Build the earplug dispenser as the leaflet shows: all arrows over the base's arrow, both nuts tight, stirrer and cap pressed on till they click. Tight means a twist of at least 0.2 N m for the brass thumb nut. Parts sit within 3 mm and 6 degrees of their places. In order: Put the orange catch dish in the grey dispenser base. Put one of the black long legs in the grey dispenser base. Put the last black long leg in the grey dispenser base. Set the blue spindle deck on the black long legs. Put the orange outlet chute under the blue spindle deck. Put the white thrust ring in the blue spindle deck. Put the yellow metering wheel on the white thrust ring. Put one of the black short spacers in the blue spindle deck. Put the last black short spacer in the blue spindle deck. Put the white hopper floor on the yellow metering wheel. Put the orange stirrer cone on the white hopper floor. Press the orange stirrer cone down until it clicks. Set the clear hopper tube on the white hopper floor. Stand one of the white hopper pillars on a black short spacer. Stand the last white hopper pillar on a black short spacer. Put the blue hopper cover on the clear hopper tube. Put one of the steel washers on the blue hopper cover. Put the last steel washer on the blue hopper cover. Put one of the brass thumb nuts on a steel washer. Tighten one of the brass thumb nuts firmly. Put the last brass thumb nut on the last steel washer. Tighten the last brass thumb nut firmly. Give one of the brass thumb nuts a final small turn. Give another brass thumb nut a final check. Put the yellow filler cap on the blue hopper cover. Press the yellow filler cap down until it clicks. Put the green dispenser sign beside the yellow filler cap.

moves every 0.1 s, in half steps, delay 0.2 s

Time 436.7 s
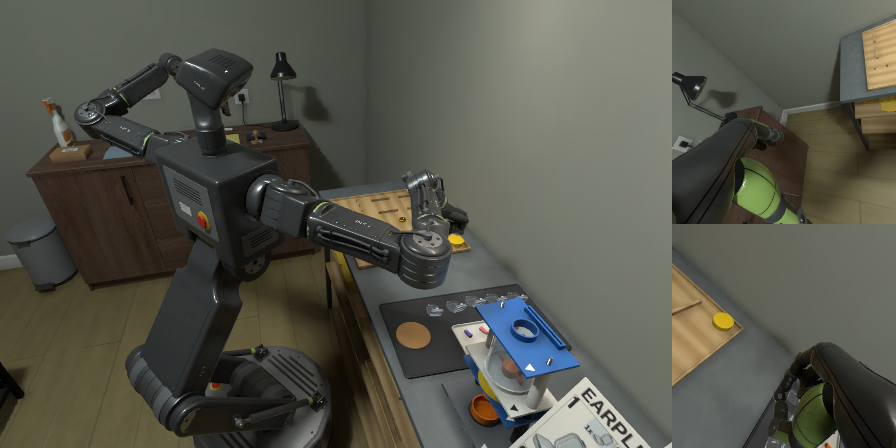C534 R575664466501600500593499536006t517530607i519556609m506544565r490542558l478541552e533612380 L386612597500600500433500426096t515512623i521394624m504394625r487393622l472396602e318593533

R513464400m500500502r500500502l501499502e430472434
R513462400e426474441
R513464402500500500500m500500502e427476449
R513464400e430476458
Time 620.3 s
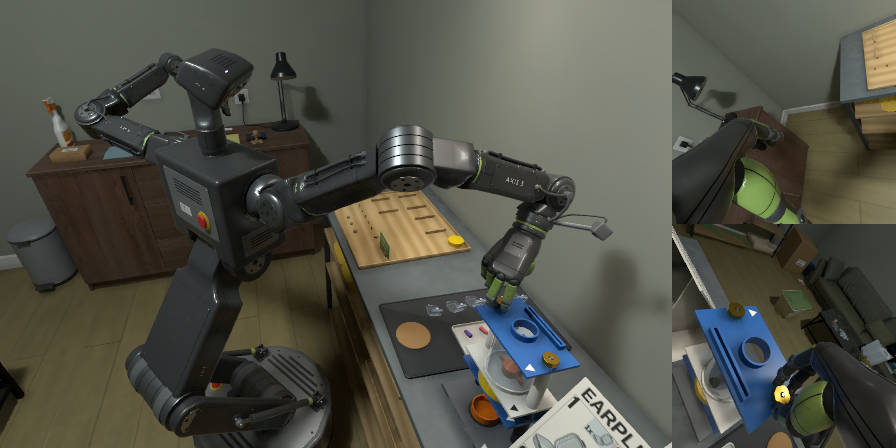C534 R579642384497600502429500430014t515533624i525562625m504561625r490543556l478542551e527568394 L386612597500600500433500426096t515512623i521394624m504394625r487393622l472396602e318593533

R500498498502448498500t500492499i500508500m501509500r500499501l500499501
R500498500502422498500t499492500i499508500m501509500r500497503l500500503
R498498502502410498500t500492500i498504500m502506500r500498506l500499504
R498496502500408498500t500497501m502502500l501498506e441468471
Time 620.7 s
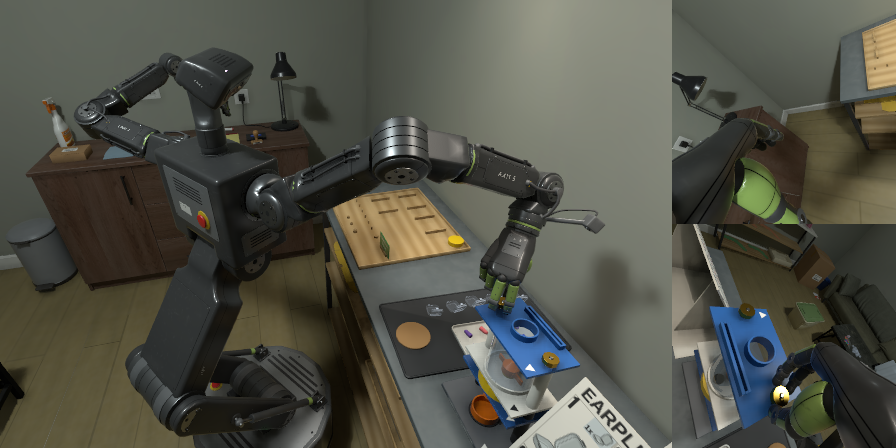C534 R579642384498600503452501413026t515527624i526568625m505567625r490542557l478542551e521564391 L386612597500600500433500426096t515512623i521394624m504394625r487393622l472396602e318593533

R498498502500408498500t500500501i498499501r500500503
R498498502502408498500m500499500r500500502l500499502
R500500502502408498500r500500502l500500502e428502441
R500498500502410496500r500500502e429528424
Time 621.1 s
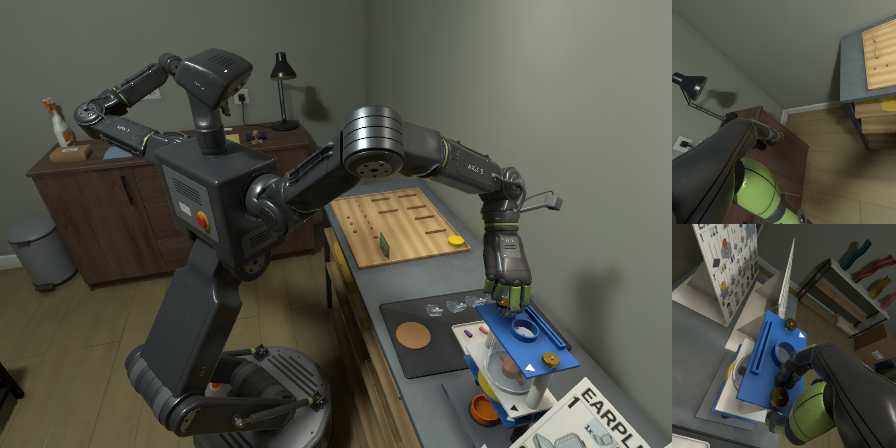C534 R578642385497600503527503404033t515522625i524570626m506571625r490540562l479540557e508559383 L386612597500600500433500426096t515512623i521394624m504394625r487393622l472396602e318593533

R500500500502410498500r500500502
R500500500502408498500r500500502
R500498500502412498500r500500502l501499501
R500498502502418498500
